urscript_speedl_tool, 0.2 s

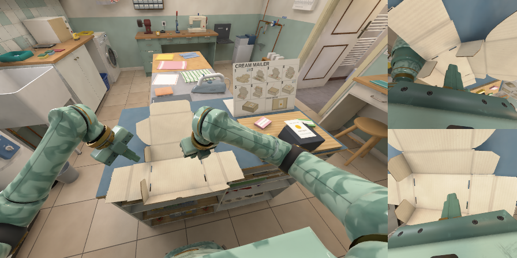R -3 416 271, -21 96 21, 90 11 41, 0. L -208 406 250, 40 92 7, 45 -26 85, 0. Base. Head -12 46. Camera 524, 0 72 70, 100 0 0

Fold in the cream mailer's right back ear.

speedl(in_tool([-0.022, 0.111, -0.039, 0.70, 0.27, -0.91]), a=5) # right
rq_move(255) # right
speedl(in_tool([-0.084, 0.058, 0.034, 0.46, 0.48, 1.22]), a=5) # left
rq_move(255) # left
set_base([0.000, 0.000, 0.00])
set_head([0.00, 0.00])
